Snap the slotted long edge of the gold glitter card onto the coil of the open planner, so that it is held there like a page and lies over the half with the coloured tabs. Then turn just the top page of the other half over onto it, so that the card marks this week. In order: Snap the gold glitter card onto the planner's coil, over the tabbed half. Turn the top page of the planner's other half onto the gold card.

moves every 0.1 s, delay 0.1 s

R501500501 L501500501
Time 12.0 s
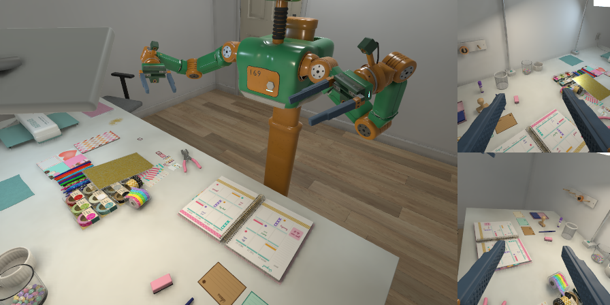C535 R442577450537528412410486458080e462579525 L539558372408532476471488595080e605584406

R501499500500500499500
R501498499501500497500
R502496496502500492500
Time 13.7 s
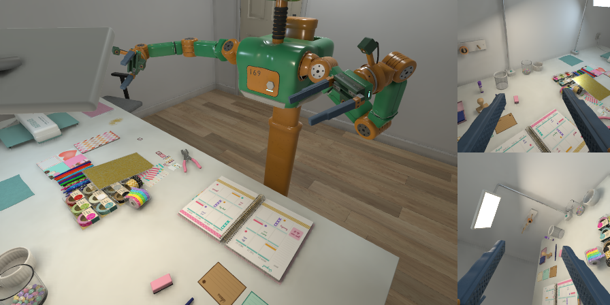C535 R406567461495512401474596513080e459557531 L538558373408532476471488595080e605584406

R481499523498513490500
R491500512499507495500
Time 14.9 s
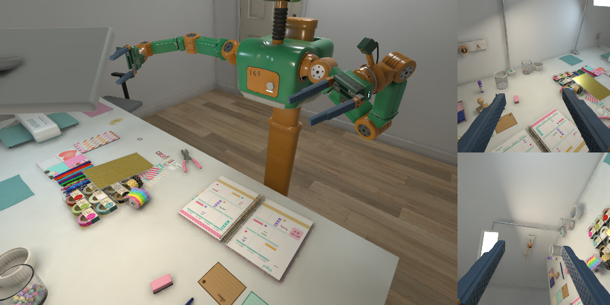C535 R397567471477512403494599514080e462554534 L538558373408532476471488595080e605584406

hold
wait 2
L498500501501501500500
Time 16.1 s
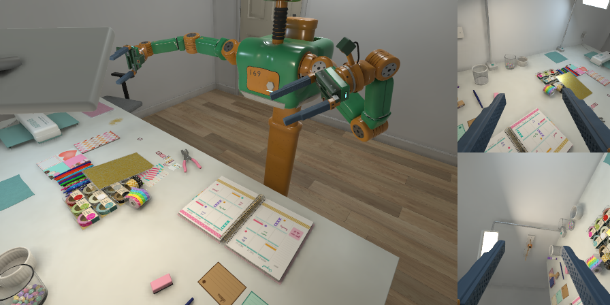C535 R397567471477512403494599514080e462554534 L527559377408537489479476595080e598581399

L475503518508504492500e481485485
L476504518506503490500e481482485
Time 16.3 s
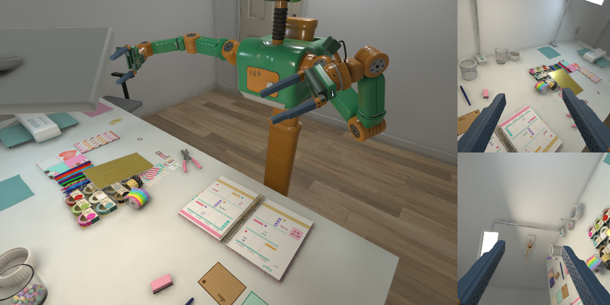C535 R397567471477512403494599514080e462554534 L519559382410543497482469593080e594579396

L478506517505501489500e482480487
L481507515504499487500e483477488
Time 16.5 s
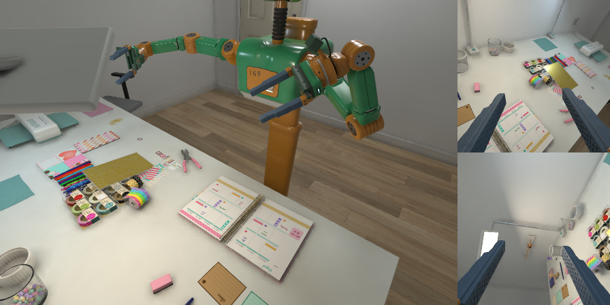C535 R397567471477512403494599514080e462554534 L515560385412548500482467593080e590575392

L486508512502496486500e486475490
L490510508500494486500e487475492
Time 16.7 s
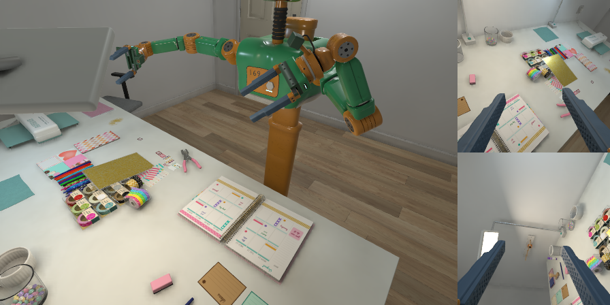C535 R397567471477512403494599514080e462554534 L509562389419559502478466591080e586570390

L494510504499491487500e489472495
L498509498498489487500e491472496
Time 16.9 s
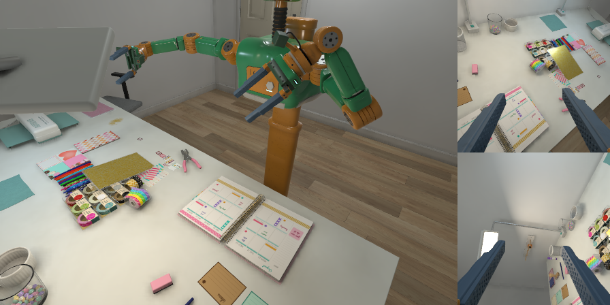C535 R397567471477512403494599514080e462554534 L506564391426567498470469590080e583564388

Re500502500 L502508493496487488500e493472498
L505507489495486489500e496474500
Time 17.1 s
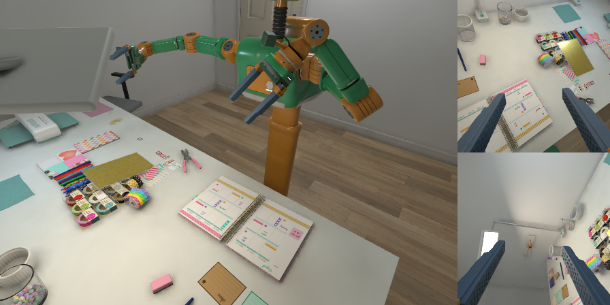C535 R397567471477512403494599514080e462554534 L505566391434574491460474588080e581558387

L508504486495485491500e498474502
L510503485495485492500e499476503
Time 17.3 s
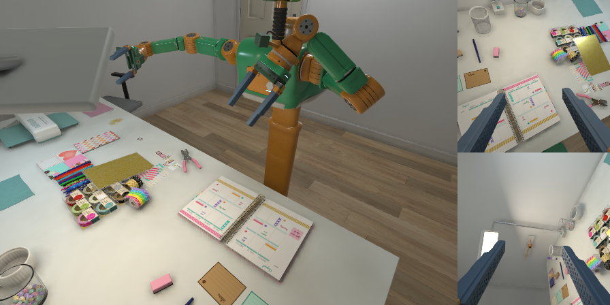C535 R397567471477512403494599514080e462554534 L506568388442579481449482584080e580552387

L512502484494485494500e501481503
L512500485494487495500e500484503
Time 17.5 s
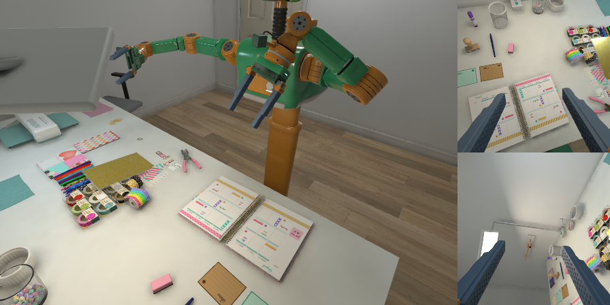C535 R397567471477512403494599514080e462554534 L508569385450582472438489578080e580547388

L511499487495489496500e500487503
L509498489496491498500e500489503
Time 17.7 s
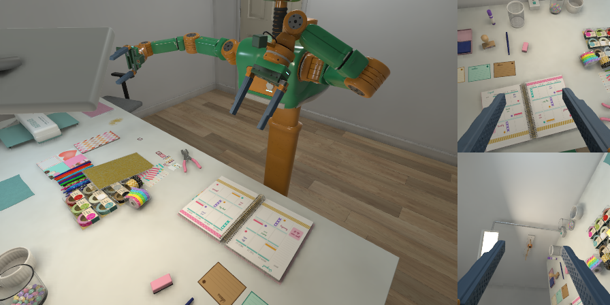C535 R397567471477512403494599514080e462554534 L510569381456582463430495572080e580543388

L508498492497493499500e501491503
L506499495499496499500
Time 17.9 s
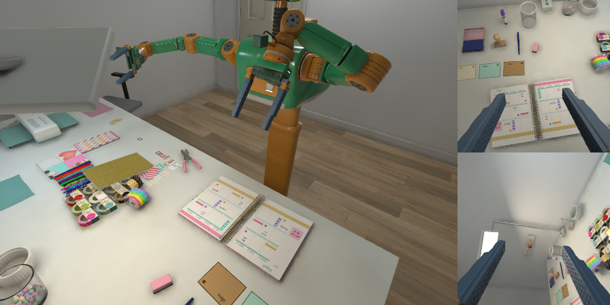C535 R397567471477512403494599514080e462554534 L512569379461582458425498566080e580541389

hold
hold
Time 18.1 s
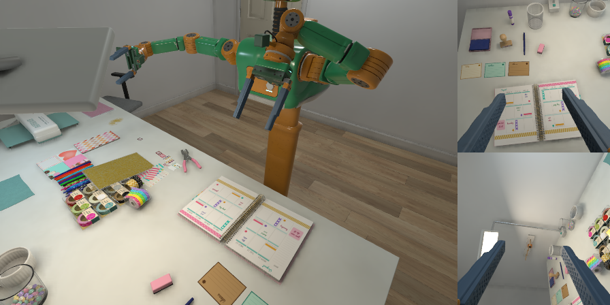C535 R397567471477512403494599514080e462554534 L513568378463582455423500564080e581540389

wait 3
L502500501
L503500501
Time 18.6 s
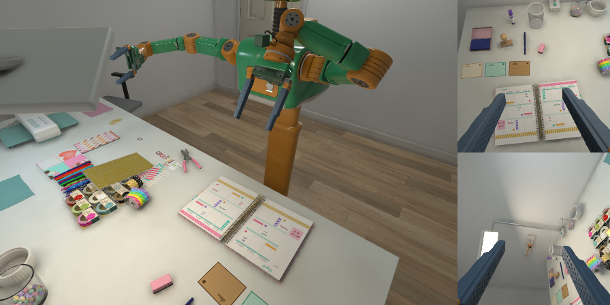C535 R397567471477512403494599514080e462554534 L513568377463582456423500564080e581540389

hold
hold
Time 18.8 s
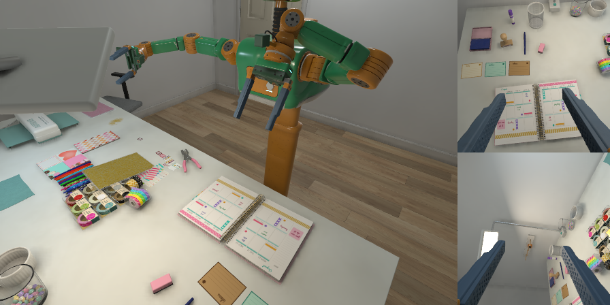C535 R397567471477512403494599514080e462554534 L513568378463582456423500564080e581540389

hold
R502500500 L501501500
R502503500e500503500 L501504500e499503500
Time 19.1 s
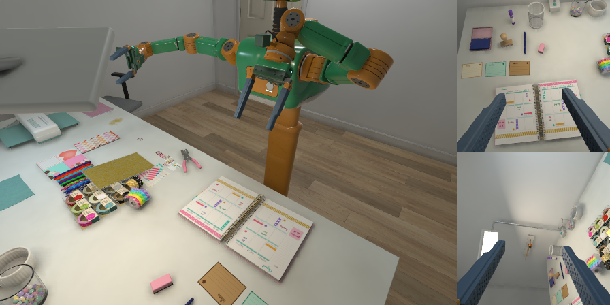C535 R397567471477512403494599514080e462554534 L513568378463582456423500564080e581540389

R502508500e500508500 L502508500e499508500
R502512500e500514500 L502512500e499513500
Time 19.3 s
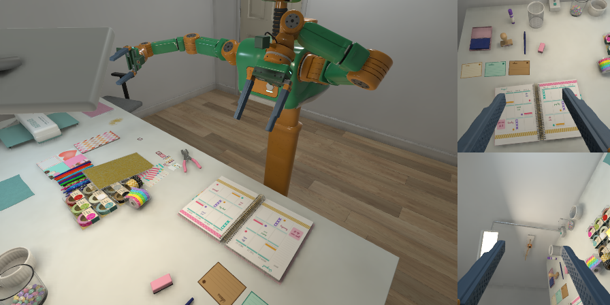C535 R397568471477512403494599514080e462554534 L513569378463582456423500564080e581540389

R502516500e500518500 L502517500e499517500
R502520500e500520500 L501521500e499519500
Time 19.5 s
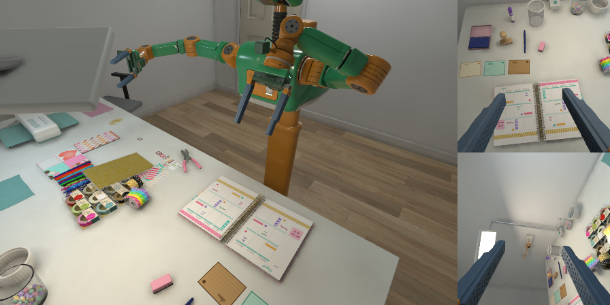C535 R397571471477512403494599514080e462557534 L513573378463582456423500564080e581543389

R502523500e499520499 L501524500e500521500
R502523500e499521499 L502523500e500521500
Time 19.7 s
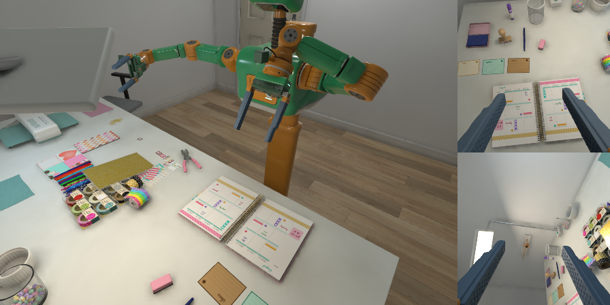C535 R397576471477512403494599514080e462561534 L513578378463582456423500564080e581547389

R502522501e500521500 L502522500e499521500
R502519501e500521500 L502520501e499520500
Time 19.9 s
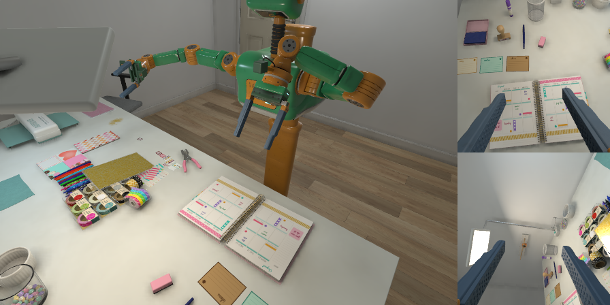C535 R397581471477512403494599514080e462566534 L513583377463582456423500564080e581552389

R502519500e500521500 L502520501e499520500
R502518500e500521500 L501519500e498520500
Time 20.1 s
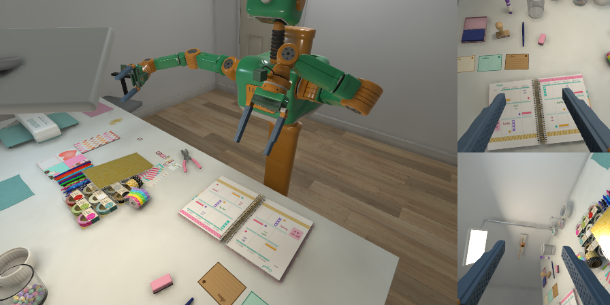C535 R397586471477512403494599514080e462570534 L513587378463582456423500564080e581556389

R502519500e500521500 L501520500e498520500
R502521500e500521499 L501521500e499521500
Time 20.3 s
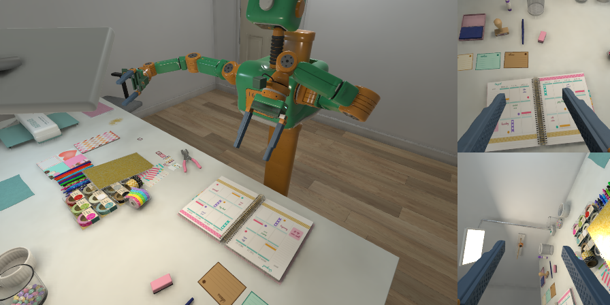C535 R397590471477512403494599514080e462575534 L513591378463582456423500564080e581561389

R502520500e500521499 L502520500e499520500
R502520500e500521500 L502521500e499520500
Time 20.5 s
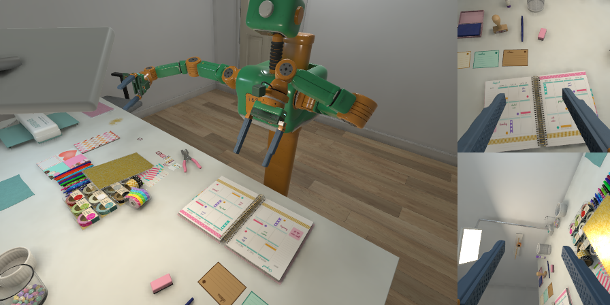C535 R397595471477512403494599514080e462579534 L513596378463582456423500564080e581565389

R502519500e500520499 L502520500e499520500
R502519500e499520499 L501519500e499520500
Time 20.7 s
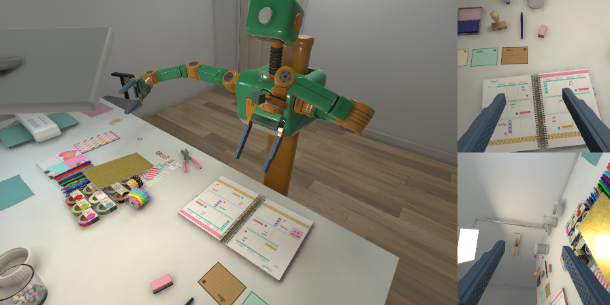C535 R397598471477512403494599514080e462584534 L513600378463582456423500564080e581570389

R501519500e500521500 L501519500e499520500
R501520500e500521500 L501521500e499520500
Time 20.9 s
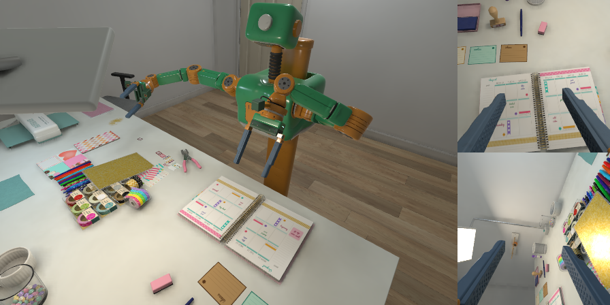C535 R397603471477512403494599514080e462588534 L513605378463582456423500564080e581574389

R502519500e500520500 L502520500e499520500
R502518500e500520500 L502519500e499519500
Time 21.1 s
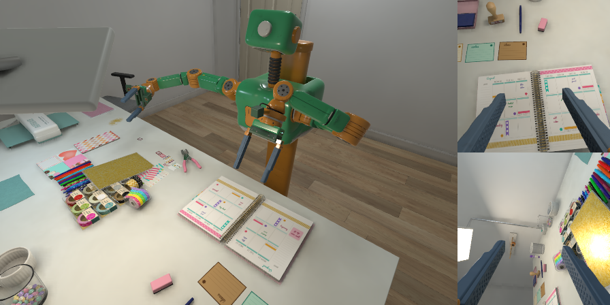C535 R397608471477512403494599514080e462592534 L513609378463582456423500564080e581578389

R502519500e500520500 L501519500e499519500
R502519500e500520499 L501519501e499519500
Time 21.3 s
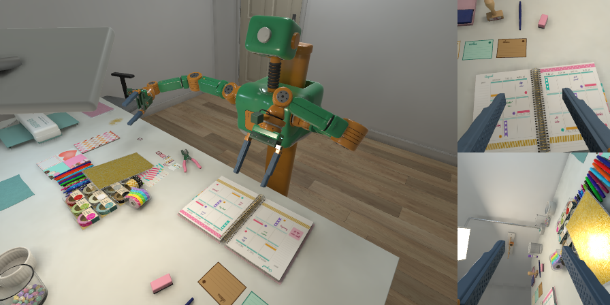C535 R397611471477512403494599514080e462597534 L513612378463582456423500564080e581583389

R501519500e500520500 L501519501e499519500
R501519501e500520500 L502519500e499519500
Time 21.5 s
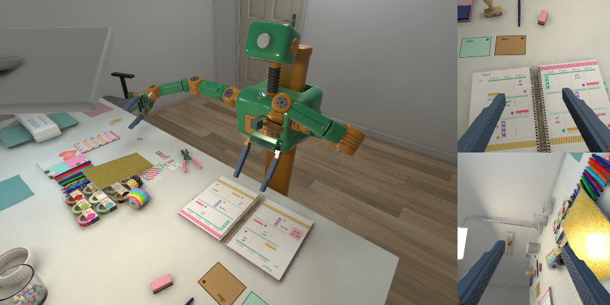C535 R397616471477512403494599514080e462601534 L513618378463582456423500564080e581587389

R502518500e500519500 L502519500e499519500
R502517500e500519500 L501519500e499519500
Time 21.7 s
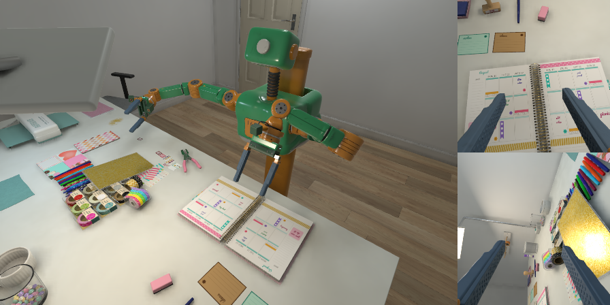C535 R397620471477512403494599514080e462605534 L513622378463582456423500564080e581591389

R502517500e500519500 L501518500e499518500
R501519500e500519499 L501519500e499519500
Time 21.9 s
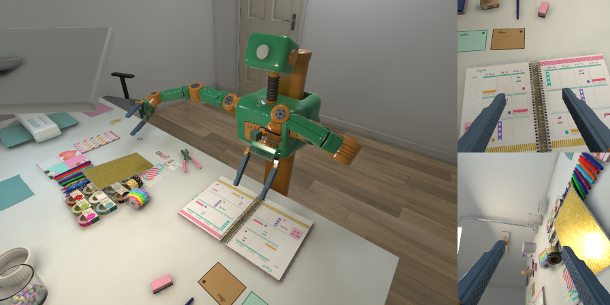C535 R397623471477512403494599514080e462609534 L513625378463582456423500564080e581595389

R501518500e499519499 L501518500e499518500
R502517500e500519500 L501517500e499518500
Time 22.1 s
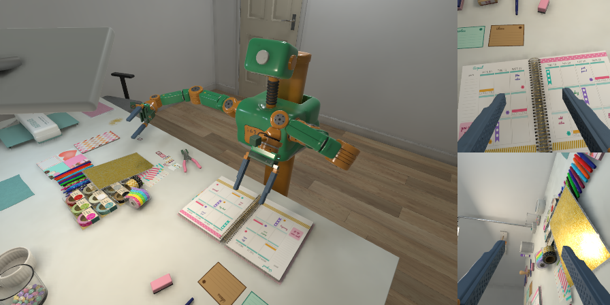C535 R397629471477512403494599514080e462613534 L513630378463582456423500564080e581599389

R502515500e500519500 L502515500e499517501
R501511500e500517500 L502512500e498515501
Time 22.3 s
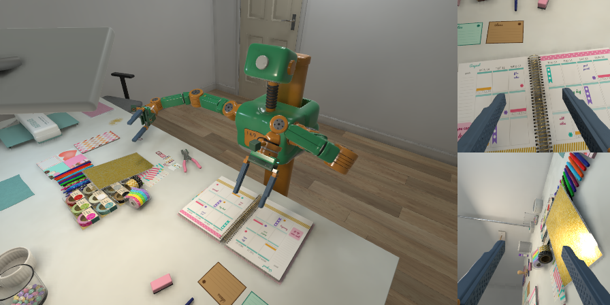C535 R397632471477512403494599514080e462617534 L513634378463582456423500564080e581603389

R501506501e500511500 L501507500e498508501
L501503500e498504500
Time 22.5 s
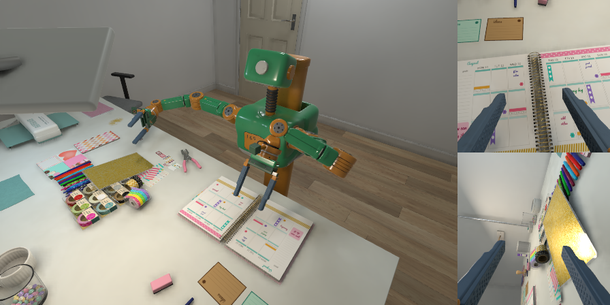C535 R397634471477512403494599514080e462621534 L513636378463582456423500564080e581606389

R502500500 Le499501500
hold
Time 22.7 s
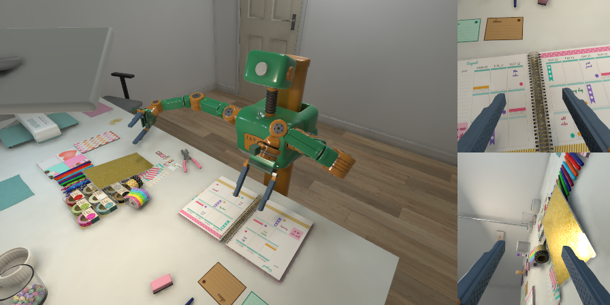C535 R397634471477512403494599514080e462622534 L513636378463582456423500564080e581607389

hold
R501503499
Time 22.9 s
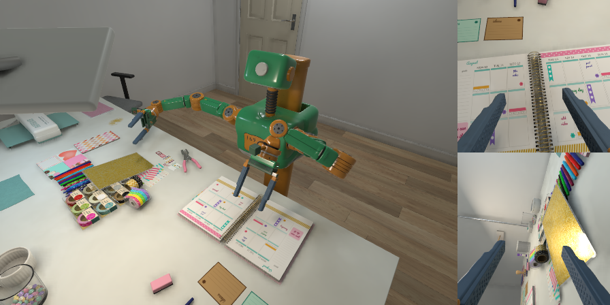C535 R397635471477512403494599514080e462622534 L513636377463582456423500564080e581607389

R502516494
R503529488500499501500
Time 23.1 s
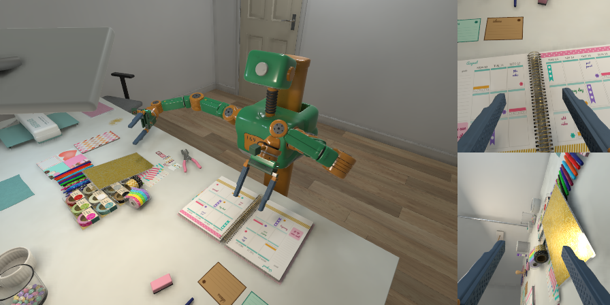C535 R397636471477512403494599514080e462622534 L513636377463582456423500564080e581607389

R502529490
R501520496500499500500
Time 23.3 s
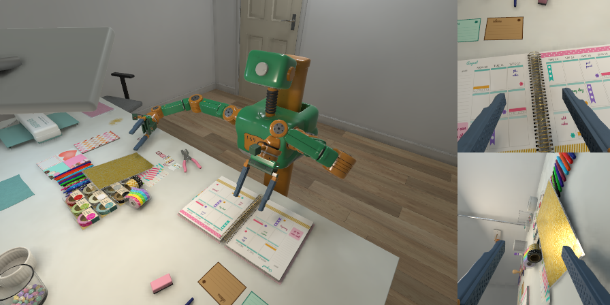C535 R398643468478512403493599514080e461624533 L513636377463582456423500564080e581607389

R502510499
hold
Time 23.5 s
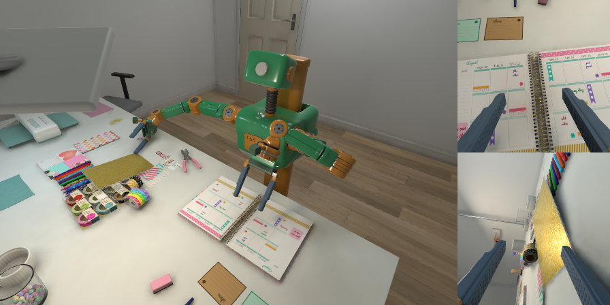C535 R398645468478511403493599512078e460626532 L514636378463582456423500564080e581607389

hold
hold
R508502504501502499500
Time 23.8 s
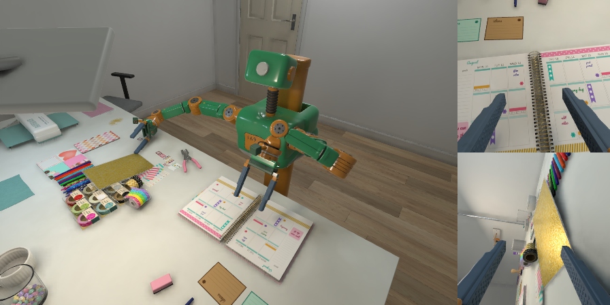C535 R398645468478511403493599512078e460627532 L514636378463582456423500564080e581607389

R515501508501505499500
R518501509502507499500
